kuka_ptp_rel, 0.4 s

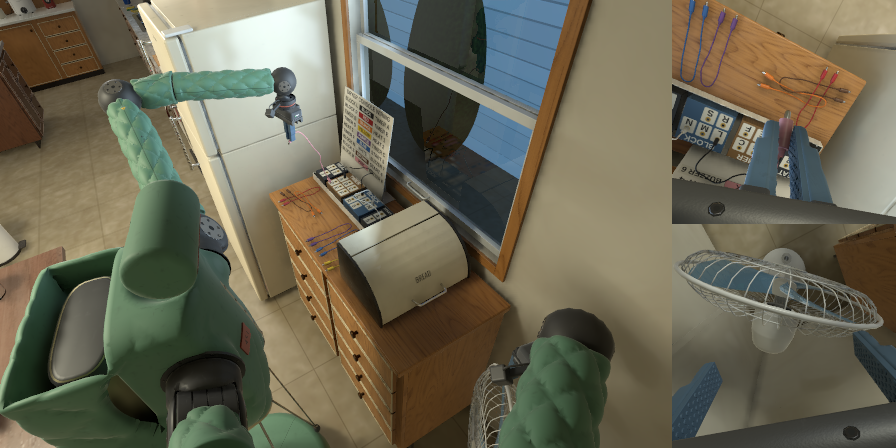R joints -19 125 26 117 122 -78 38, 621 -395 429, 0 0 -100, 0 100 0, 110. L joints 37 122 -37 116 113 -86 31, 429 709 396, -5 3 -100, -43 90 4, 11. Torso joints 732. Base. Camera 280 -584 1142, 15 72 -68, 95 -29 -9

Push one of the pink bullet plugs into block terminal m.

R: PTP_REL {A1 -0.12, A2 0.11, A3 0.06, A4 -0.07, A5 0.04, A6 0.04, A7 0.00}
L: PTP_REL {A1 2.79, A2 2.02, A3 -4.49, A4 12.69, A5 -7.76, A6 11.82, A7 11.73}
L: GRIP(0.1)
